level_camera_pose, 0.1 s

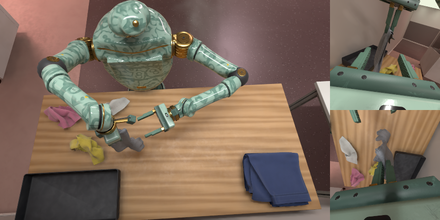R -194 710 172, 0 100 -1, 43 -1 -90, 7. L -92 756 218, -90 -1 -43, -43 -4 90, 70. Base. Camera 1108, 0 93 36, 100 0 0
R452677293500600499543499410007 L477689304410499457457496590070 B500500500

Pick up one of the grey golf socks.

L477690304410500456456500590070
